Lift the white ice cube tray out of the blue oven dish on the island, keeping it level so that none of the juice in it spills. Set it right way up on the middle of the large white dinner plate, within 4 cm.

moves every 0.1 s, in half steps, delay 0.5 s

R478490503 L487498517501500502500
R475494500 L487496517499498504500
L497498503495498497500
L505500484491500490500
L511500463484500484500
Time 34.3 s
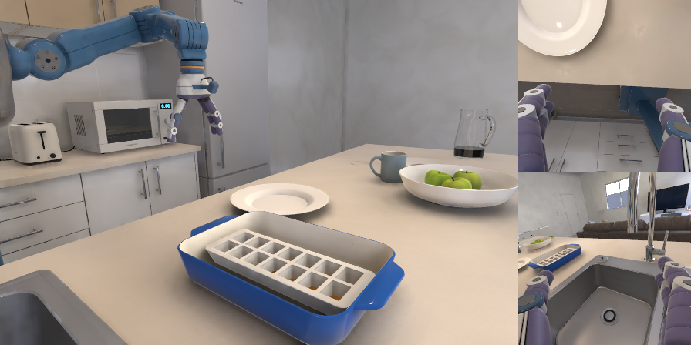C513 R365517292599514491489511401126t500425646i512574647m488574647e233471316 L456521454498600504435502424126t500575645i512426647m488426647e407440519

L516502446481500479500
L522506438477500476500
L526508433477500476500
L525508435478500478500
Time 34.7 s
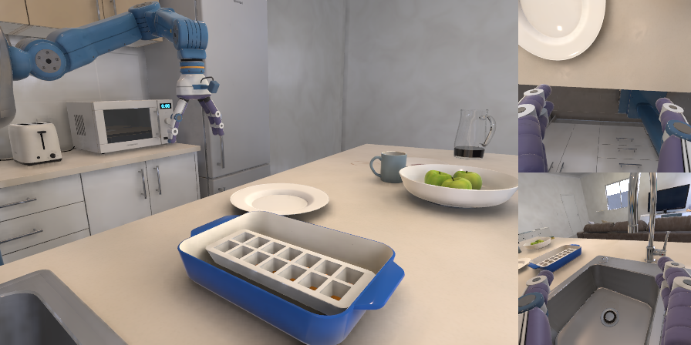C513 R366517291599514491490511401126t500425646i512574647m488574647e238464313 L457521452501600501436501423126t500575645i512426647m488426647e407437517

L526508431478500478500
L526510426477500476500
L526514426477500476500
L525516427480500477500
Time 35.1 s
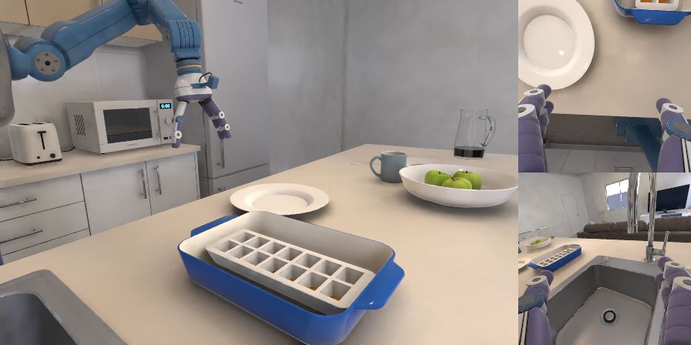C513 R365517291599514491490511401126t500425646i512574647m488574647e238463313 L464522436517598487436501423126t500575645i512426647m488426647e408426505

L519516437482500483500
L511516450485502486500
L505514465488500489500
L500514475491500490500
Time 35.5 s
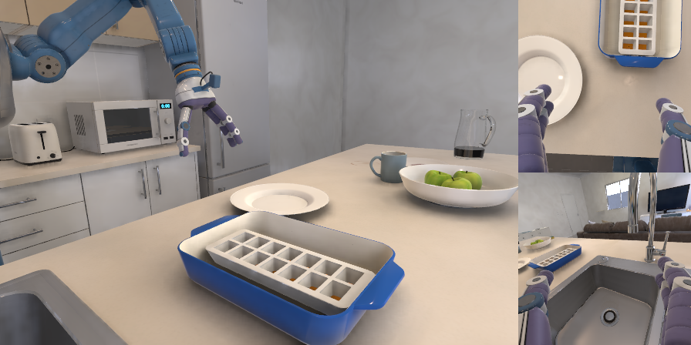C513 R365517291599514491490511401126t500425646i512574647m488574647e238463313 L472524418533591474436501423126t500575645i512426647m488426647e410419487

L500512479493500492500
L501512483493500492500
L503512482493498492500
L505510484495498491500
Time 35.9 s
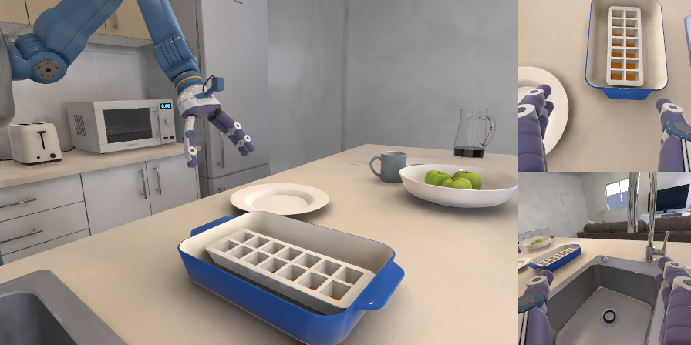C513 R365517291599514491490511401126t500425646i512574647m488574647e238463313 L479526405542584465436500423126t500575645i512426647m488426647e412418471

L504506480493500492500
Re558438479 L506504481491500492500e513534437
Re573408472 L505504482491500490500e518530433
L508508474491500490500
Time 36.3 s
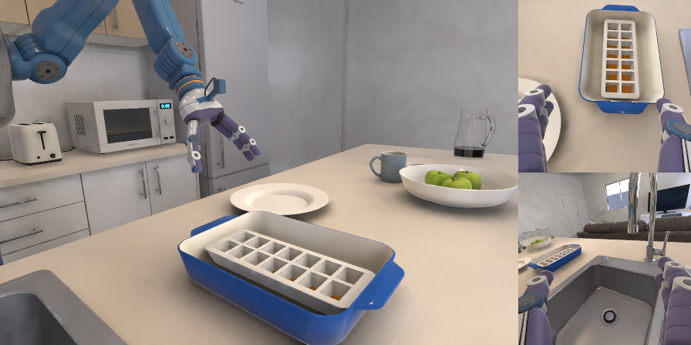C513 R365517291599514491490511401126t500425646i512574647m488574647e238463313 L482527399546580462436500423126t500575645i512426647m488426647e413419464

L519528454488500489500
L532536431486500488500
L533532422485500486500
L531540427486500483500
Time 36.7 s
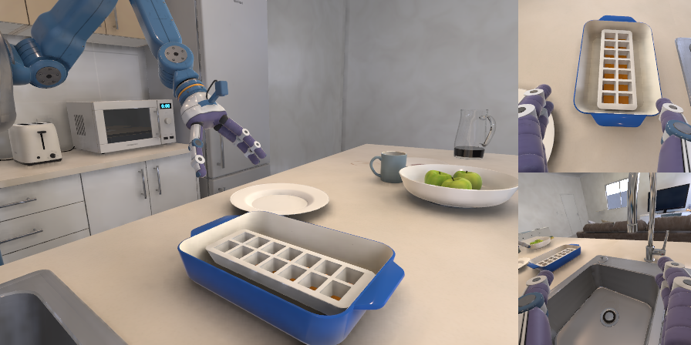C513 R365517291599514491490511401126t500425646i512574647m488574647e237466314 L484527395550576459436501423126t500575645i512426647m488426647e412421459

L524540446487500485500
L515530470491500490500
L507518489
L500506500497500497500
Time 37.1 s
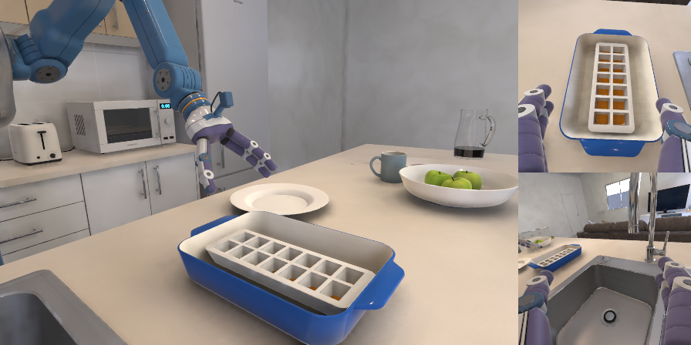C513 R365518291599514491490511401126t500425646i512574647m488574647e238463313 L491534381556569454436500423126t500575645i512426647m488426647e415429444

hold
hold
hold
hold
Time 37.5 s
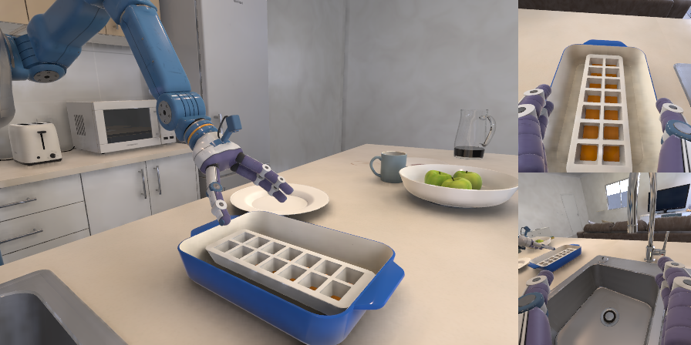C513 R365517291599514491490511401126t500425646i512574647m488574647e238463313 L496542373560562450436500423126t500575645i512426647m488426647e417440435

hold
L495494504
L495494504
hold
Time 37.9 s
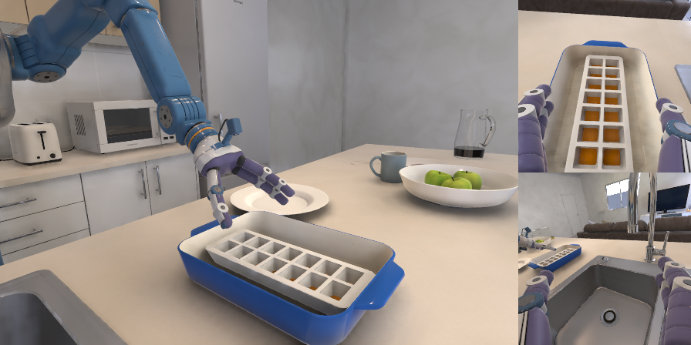C513 R365517291599514491490511401126t500425646i512574647m488574647e238463313 L496542373561561449436500423126t500575645i512426647m488426647e417440435

hold
L500506500
L504518494
L511536488500502500500
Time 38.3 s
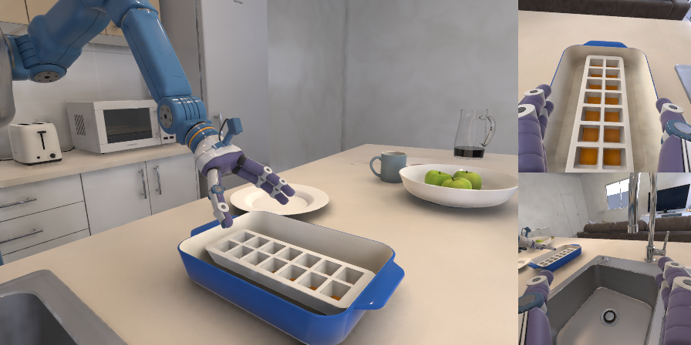C513 R365517291599514491490511401126t500425646i512574647m488574647e238463313 L497541373561561449436500423126t500575645i512426647m488426647e417440435

L517552482
L517564482
L511564484500500500500
L503556491
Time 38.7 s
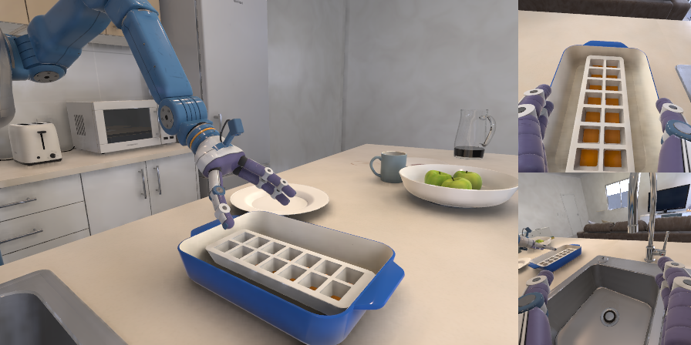C513 R365517291599514491490511401126t500425646i512574647m488574647e238463313 L498543372561561449436500423126t500575645i512426647m488426647e418442434

L496546495500500500500t500495500i500506500m500506500
L491528499t500488500i500512500m500512500
L487516500t500488500i500512500m500512500
L486504502t500490500i500511500m500511500
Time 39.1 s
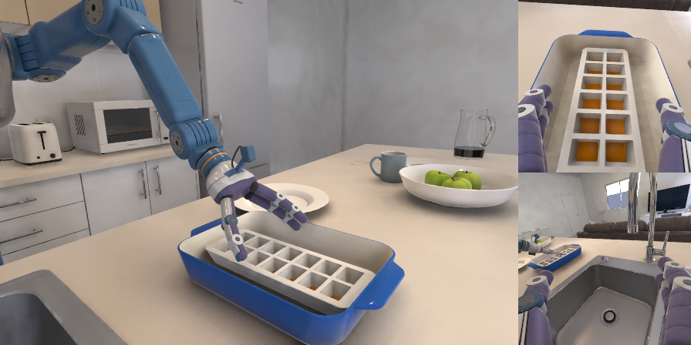C513 R365517291599514491490511401126t500425646i512574647m488574647e238464313 L503556368560562449436500423126t500575645i512426647m488426647e420457430

Lt500493500i500511500m500511500
Lt500494500i500511500m500511500
Lt500495500i500499500m500504500
Lt500507500m500504500
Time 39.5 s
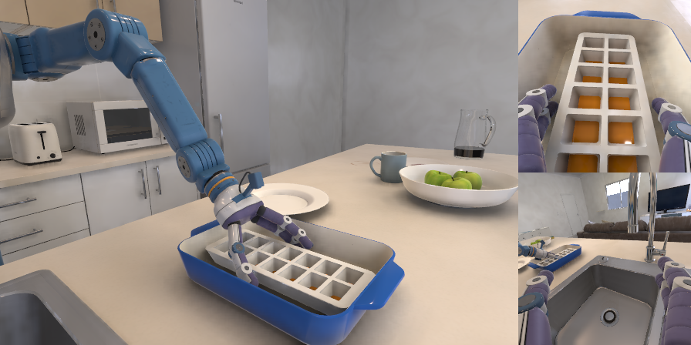C513 R365517291599514491490511401126t500425646i512574647m488574647e238463313 L505564367560562450436500423111t500565646i512437647m488437647e420466428

Lt500499501i500505501m500503500
Lt500486501i500517500m500512500
Lt500470501i500523500m500518500
Lt500469499i500524499m500520499
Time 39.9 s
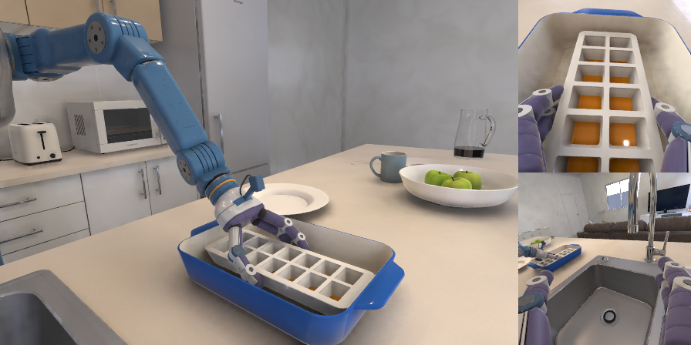C513 R365517291599514491490511401126t500425646i512574647m488574647e238463313 L505565367560562450436500423096t500559646i512444647m488448647e420467428

Lt500470499i500528499m500523499
hold
L482494504498502501500t500473499m500524498
hold
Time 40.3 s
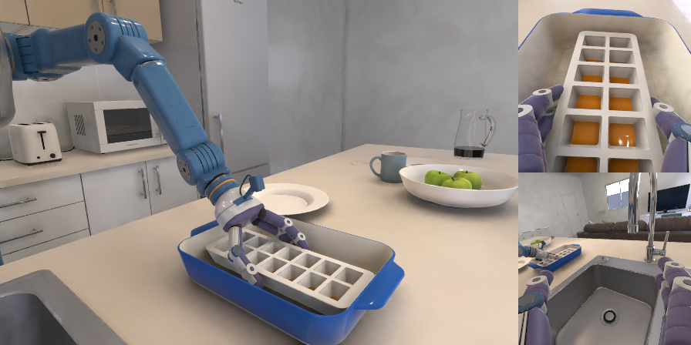C513 R365517291599514491490511401126t500425646i512574647m488574647e238463313 L505565367560562450436500423094t500558646i512444647m488450647e420467428

hold
hold
hold
L482490504
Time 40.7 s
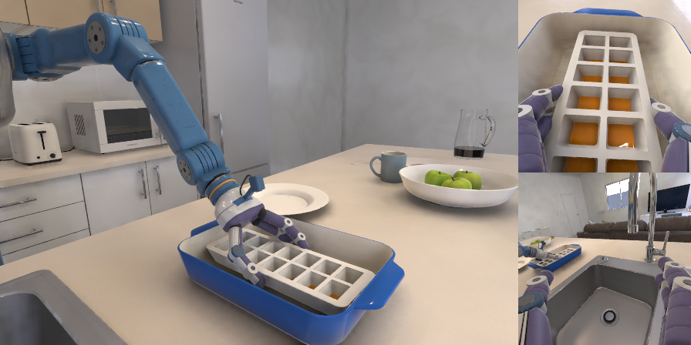C513 R365517291599514491490511401126t500425646i512574647m488574647e238463313 L505564366560562449436500423092t500556645i512444647m488450646e420467428

L482482504
L482470504
L482460504
L483448506500500500500
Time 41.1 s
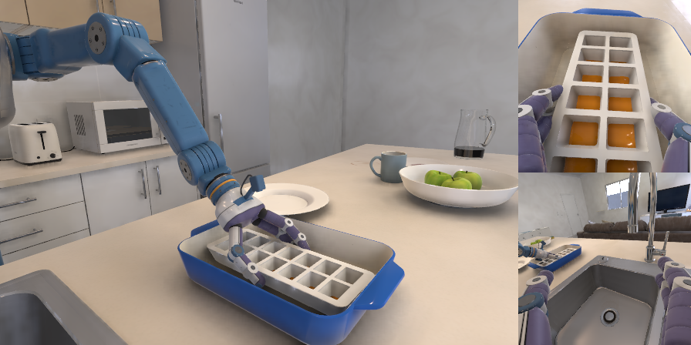C513 R365517291599514491490511401126t500425646i512574647m488574647e238463313 L505564366560562449436499424092t500556645i512444647m488450646e420467428

L483440506
L482440504
L482444504
L482458504
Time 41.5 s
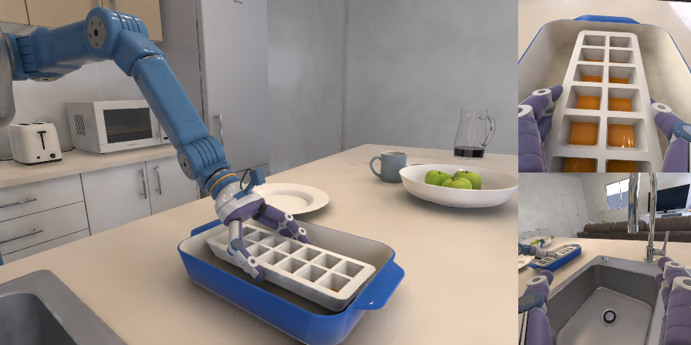C513 R365517291599514491490511401126t500425646i512574647m488574647e238463313 L505561366560562449436499424092t500556645i512444647m488450646e420464429

L482472504
L485484505
hold
hold
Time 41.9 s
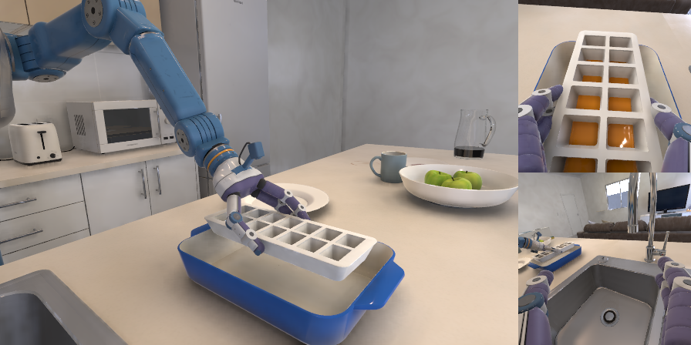C513 R365517291599514491490511401126t500425646i512574647m488574647e238463313 L505548367560562449436500423092t500556645i512444647m488450646e419452430

hold
L480498504
L481498506
L483496512
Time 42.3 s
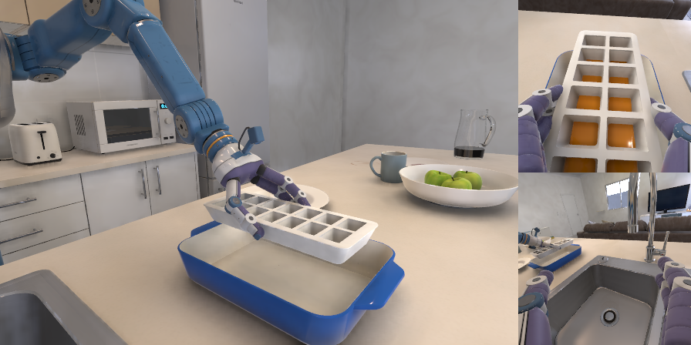C513 R365517291599514491490511401126t500425646i512574647m488574647e238463313 L505545366560562449436499423092t500556645i512444647m488450646e419449431

L486496521500496500500
L489496537499492498500
L491494551499490498500
L496494571500486500500
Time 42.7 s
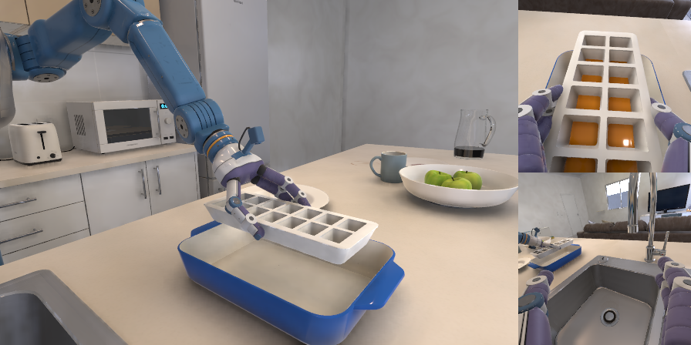C513 R365517291599514491490511401126t500425646i512574647m488574647e238463313 L505545367560562449436500424092t500556645i512444647m488450646e419449431

L499496589500482500500
L501498601502480499500
L504496608502478499500
L504496615502476499500
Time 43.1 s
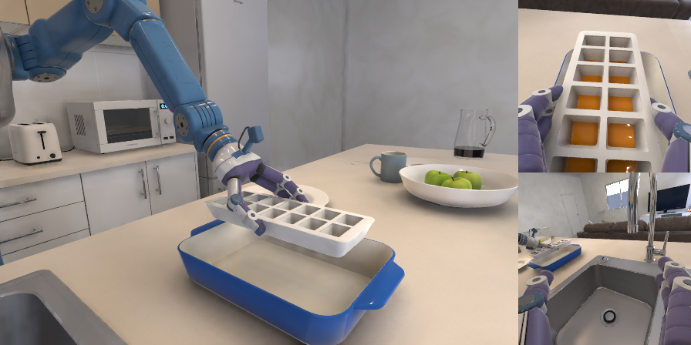C513 R365517291599514491490511401126t500425646i512574647m488574647e238463313 L505545373563562452439500420092t500556645i512444647m488450646e419447434

L504496615502478499500
L504496616502478499500
L505496618502476499500
L504498616502476499500
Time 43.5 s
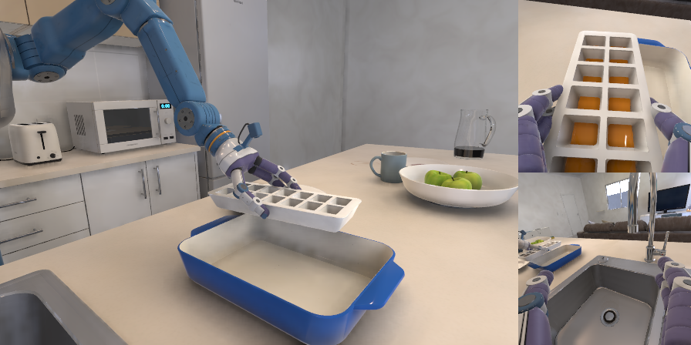C513 R365517291599514491490511401126t500425646i512574647m488574647e238463313 L506545393569562462451500413092t500555645i512444647m488450646e422442446

L504498621502474499500
L504500623502474499500
L504506621502476499500
L504516610502478499500
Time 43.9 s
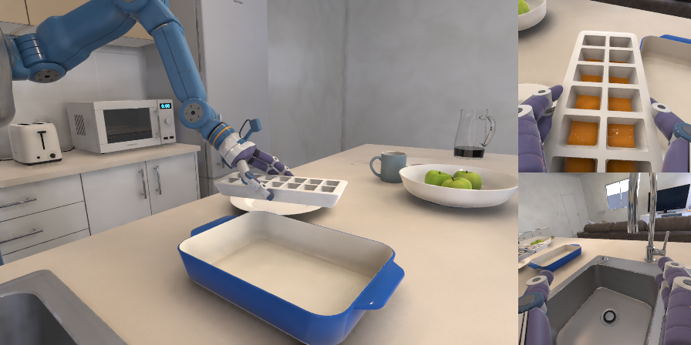C513 R365517291599514491490511401126t500425646i512574647m488574647e238463313 L506545414573562472464500407092t500555645i512444647m488450646e424440459

L502526598502482499500
L501536573502486499500
L499538549502490499500
L499536528
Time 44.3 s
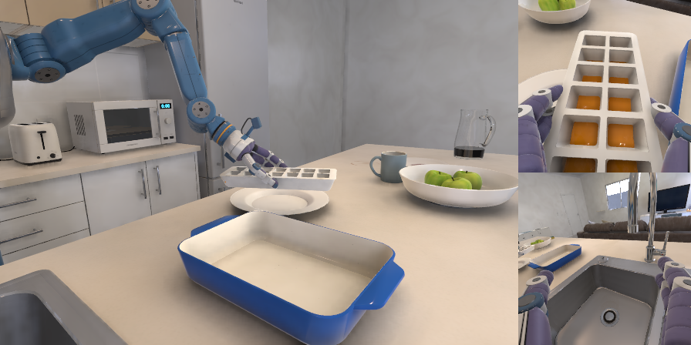C513 R365517291599514491490511401126t500425646i512574647m488574647e238463313 L507546440577562486482501402092t500555645i512444647m488450646e425442484

L495532516
L495522510503498501500
L495512510
L496502508
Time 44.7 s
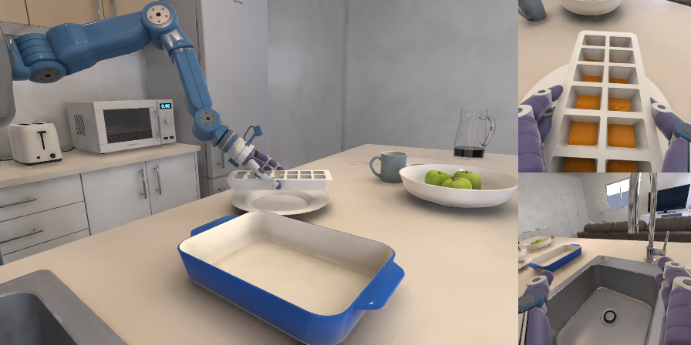C513 R365517291599514491490511401126t500425646i512574647m488574647e238463313 L508554455579562494492501400092t500555645i512444647m488450646e426449491

hold
hold
hold
hold
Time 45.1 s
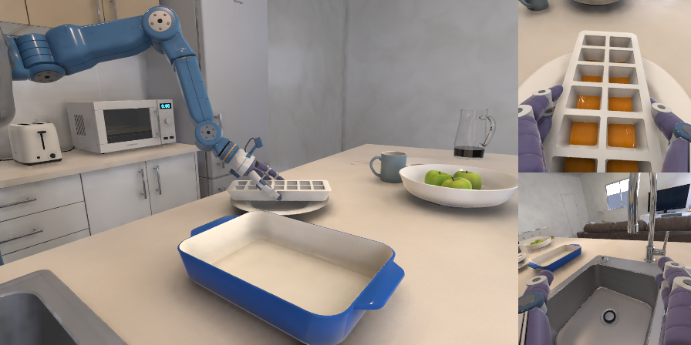C513 R365517291599514491490511401126t500425646i512574647m488574647e238463313 L508560456578562495493501400092t500555645i512444647m488450646e428452486

L497496509
hold
hold
Lt500475500i500526499m500523499
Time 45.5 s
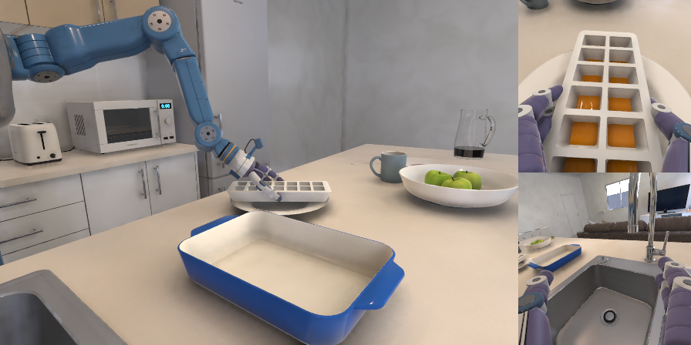C513 R365517291599514491490511401126t500425646i512574647m488574647e238463313 L508560456578562495493501400091t500555645i512444647m488450646e428452485

Lt500488501i500513501m500511501
L497494509t500501500i500499500m500500501
Lt500502500i500498500m500498500
Lt500503500i500496500m500496500
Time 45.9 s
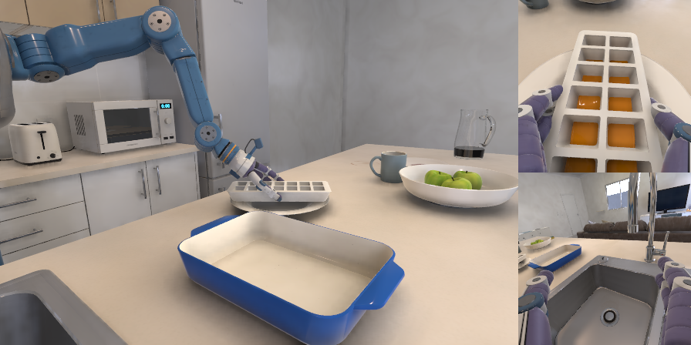C513 R365517291599514491490511401126t500425646i512574647m488574647e238463313 L508560456578562495493501400091t500555645i512444647m488450646e428452485

Lt500510501i500489500m500485500
Lt500516501i500484500m500478500
L494486508t500513501i500487500
L490476509t500505500i500494500
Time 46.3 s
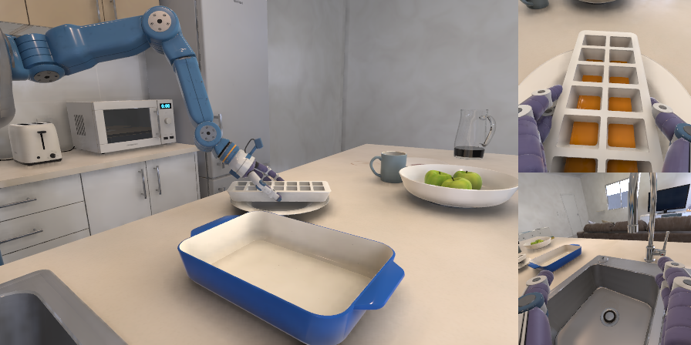C513 R365517291599514491490511401126t500425646i512574647m488574647e238463313 L508560456578562495493501400096t500558645i512442647m488448646e428452486

L483458512t500502500m500499500
L476442516499496498500
L466428517499490498500
L458422518502486499500
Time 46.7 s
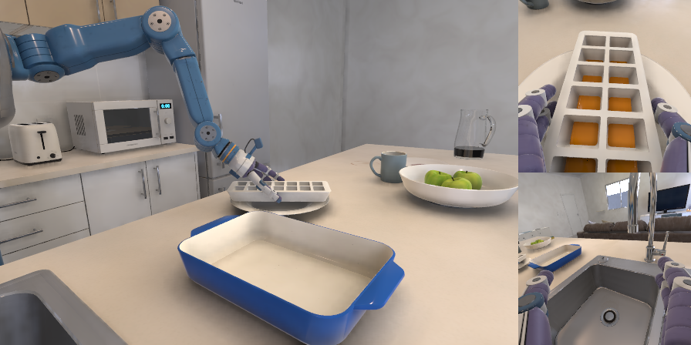C513 R365517291599514491490511401126t500425646i512574647m488574647e238463313 L508560456578562495493502400126t500574646i512427646m488427646e427452486

L453424517502484499500t500499500
L452432520502482499500
L461450521502486499500
L473466521502490499500
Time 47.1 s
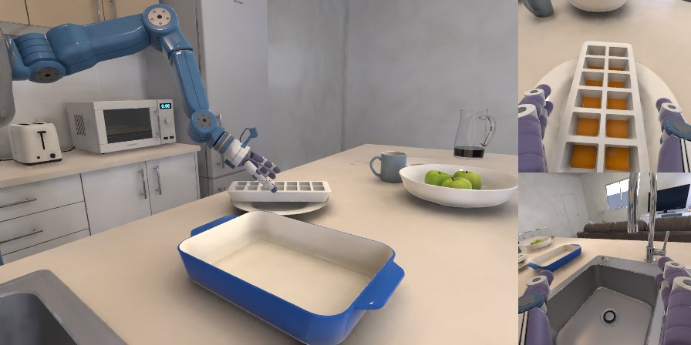C513 R365517291599514491490511401126t500425646i512574647m488574647e238463313 L503549456579562497496501400126t500576646i512426647m488426646e423448499

L486480521
hold
hold
hold
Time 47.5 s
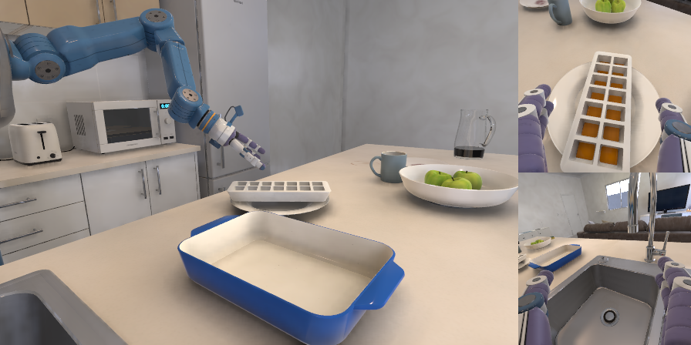C513 R365517291599514491490511401126t500425646i512574647m488574647e238463313 L495538456578562505505502400126t500575646i512426647m488426646e417447509

hold
hold
L494492521
L494492521500498500500
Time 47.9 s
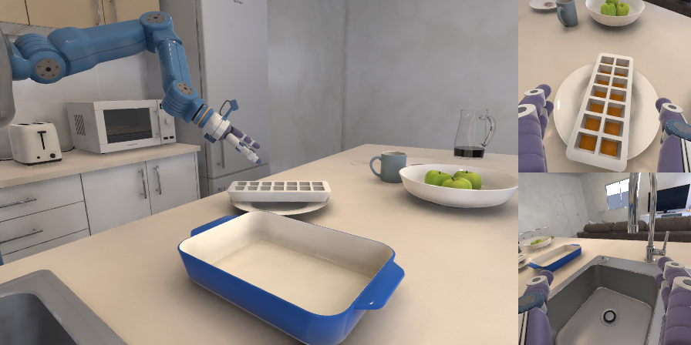C513 R365517291599514491490511401126t500425646i512574647m488574647e238463313 L493535457578562508508502400126t500575646i512426647m488426646e415448513

hold
hold
hold
hold
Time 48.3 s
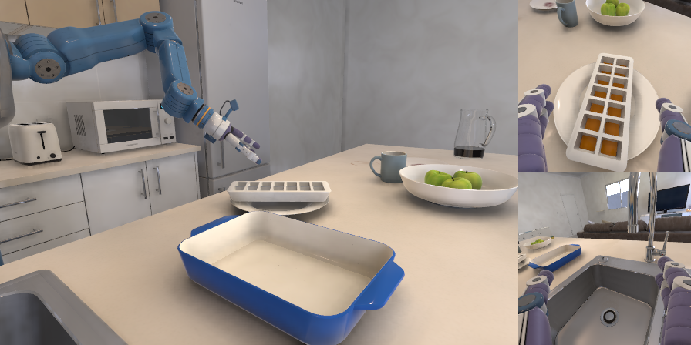C513 R365517291599514491490511401126t500425646i512574647m488574647e238463313 L493535457578562508508502400126t500575646i512426647m488426646e415448513

hold
hold
hold
hold
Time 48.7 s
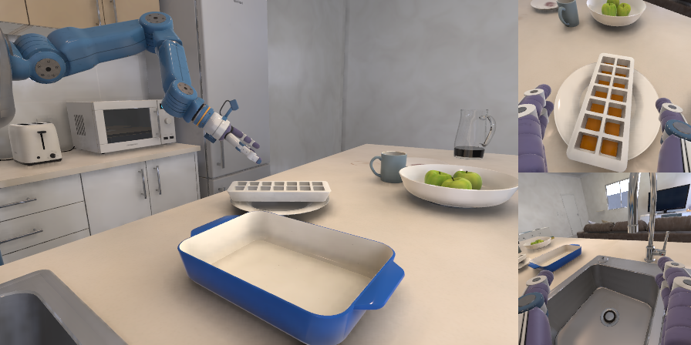C513 R365517291599514491490511401126t500425646i512574647m488574647e238463313 L493535457578562508509502400126t500575646i512426647m488426646e415448513

hold
hold
hold
hold
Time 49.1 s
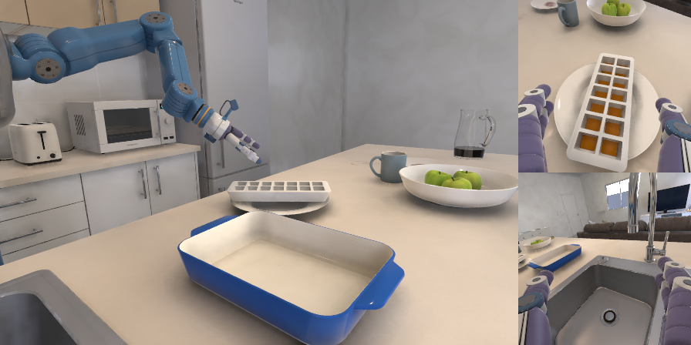C513 R365517291599514491490511401126t500425646i512574647m488574647e238463313 L493535457578562508509502400126t500575646i512426647m488426646e415448513

hold
hold
hold
hold
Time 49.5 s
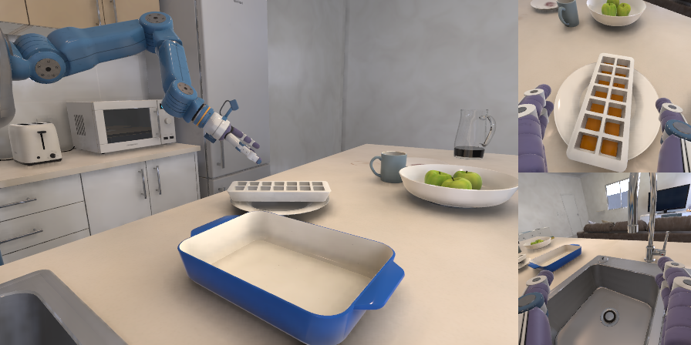C513 R365517291599514491490511401126t500425646i512574647m488574647e238463313 L493535457578562508509502400126t500575646i512426647m488426646e415448513

hold
hold
hold
hold
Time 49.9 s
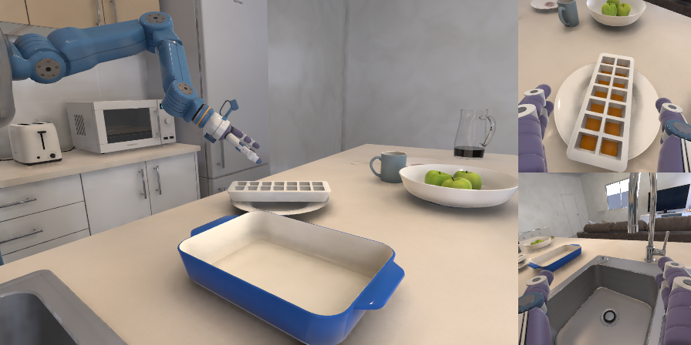C513 R365517291599514491490511401126t500425646i512574647m488574647e238463313 L493535457578562508509502400126t500575646i512426647m488426646e415448513

done
